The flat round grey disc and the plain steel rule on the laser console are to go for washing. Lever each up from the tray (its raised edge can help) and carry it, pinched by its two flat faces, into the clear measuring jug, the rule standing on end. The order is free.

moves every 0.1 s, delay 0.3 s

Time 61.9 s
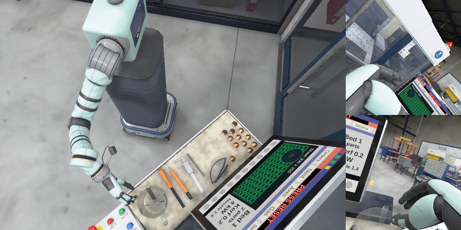C570 R465717256557582494532471410022t512532605i518567606m503568605e402739323 L534655436486492401402486515081t513510603i518411604m503411605e480642543

hold
hold
hold
hold
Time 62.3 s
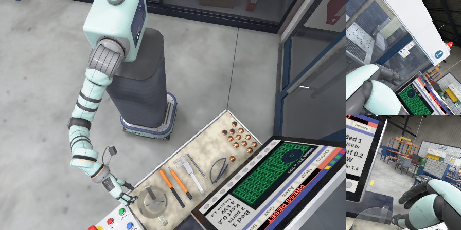C570 R466717256557582494532471410022t512532605i518567606m503568605e402739323 L534655435486493401402486515081t513510603i518411604m503411605e480642543

hold
hold
hold
hold
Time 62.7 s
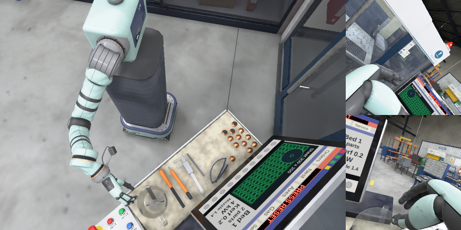C570 R465717256557582494532471410022t512532605i518567606m503568605e402739323 L534655435486492401402486515081t513510603i518411604m503411605e480642543

hold
hold
hold
hold
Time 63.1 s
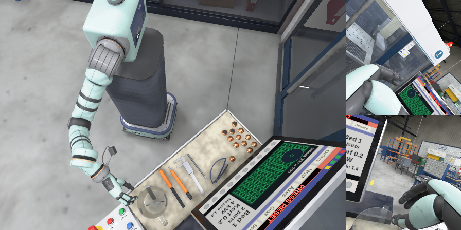C570 R466717256557582494532471410022t512532605i518567606m503568605e402739323 L534655435486493401402486515081t513510603i518411604m503411605e480642543

done
